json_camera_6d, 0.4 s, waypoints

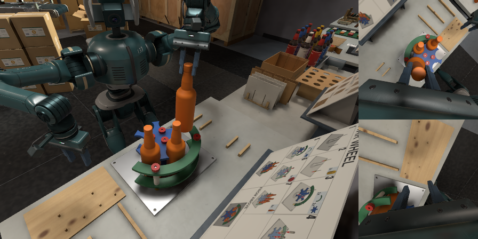R -323 130 612, -4 75 66, -97 -19 16, 48. L 28 -161 630, -13 93 33, -97 -20 17, 31. Base. Camera 724, 3 -76 -65
{"right": {"position": [-0.323, 0.130, 0.612], "rotation": [-0.244, 0.632, -0.736, -0.969, -0.191, 0.157], "gripper": 0.048}, "left": {"position": [0.028, -0.161, 0.630], "rotation": [-0.227, 0.299, -0.927, -0.965, -0.197, 0.172], "gripper": 0.031}, "base": [0.000, 0.000, 0.000]}

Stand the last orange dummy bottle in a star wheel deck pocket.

{"right": {"position": [-0.323, 0.129, 0.613], "rotation": [-0.244, 0.631, -0.736, -0.969, -0.190, 0.158], "gripper": 0.048}, "left": {"position": [0.018, -0.082, 0.697], "rotation": [-0.233, 0.301, -0.925, -0.963, -0.202, 0.177], "gripper": 0.000}, "base": [0.000, 0.000, 0.000]}
